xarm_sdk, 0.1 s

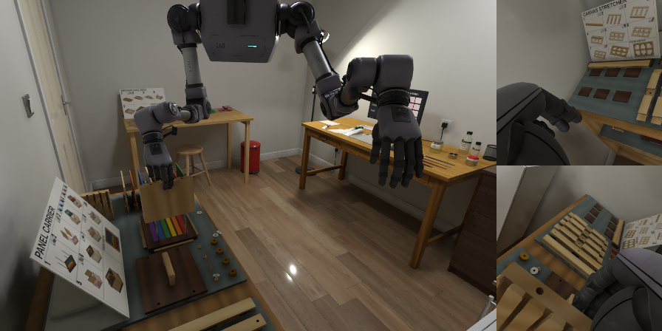R 427 -166 255, 0 1 -100, 79 62 1, 18, tips 15 30 124, 22 63 125, 5 63 125, -12 43 56, -28 40 51. L 592 425 434, 0 0 -100, -100 0 0, 96, tips 15 12 123, 26 -105 124, 5 -106 125, -16 -106 122, -40 -102 103. Base. Camera 1181 221 669, -91 -14 -39, -16 99 2
right.set_servo_cartesian([427.0, -166.2, 255.3, 179.6, -0.3, 128.2])
right.set_gripper_position(157)
right.move_thumb(15.3, 30.1, 123.7)
right.move_index(21.9, 63.0, 125.0)
right.move_middle(5.0, 62.8, 124.9)
right.move_ring(-11.8, 43.0, 56.1)
right.move_little(-27.7, 40.0, 51.0)
left.set_servo_cartesian([592.1, 424.9, 434.5, -180.0, 0.0, -90.0])
left.set_gripper_position(850)
left.move_thumb(15.0, 12.0, 123.1)
left.move_index(25.9, -105.4, 124.4)
left.move_middle(5.0, -106.2, 125.3)
left.move_ring(-16.1, -106.3, 121.7)
left.move_little(-39.7, -102.0, 103.2)
base.move(0.0, 0.0, 0.0)

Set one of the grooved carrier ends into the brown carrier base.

right.set_servo_cartesian([427.1, -166.3, 220.3, 179.5, -0.2, 128.2])
right.set_gripper_position(28)
right.move_thumb(19.1, 63.1, 108.7)
right.move_index(20.9, 44.9, 118.0)
right.move_middle(5.0, 47.1, 116.8)
right.move_ring(-11.6, 42.3, 56.0)
right.move_little(-27.5, 40.1, 50.9)
